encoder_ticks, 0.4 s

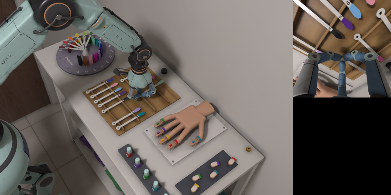R joints 7 43 91 2 38 -21, 534 -70 838, 1 0 -100, 98 22 1, 10, tips 0 -12 133, 11 6 133, -12 7 133. Torso joints 281. Base. Camera 78 -766 1829, 37 52 -77, 82 -57 0
2131,2540,3080,2071,2480,1804,10,0,-12,133,11,6,133,-12,7,133,281,0,0,2048

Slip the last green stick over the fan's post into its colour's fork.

2040,2457,3124,2047,2519,1857,0,0,-9,131,7,4,130,-8,5,130,281,0,0,2048
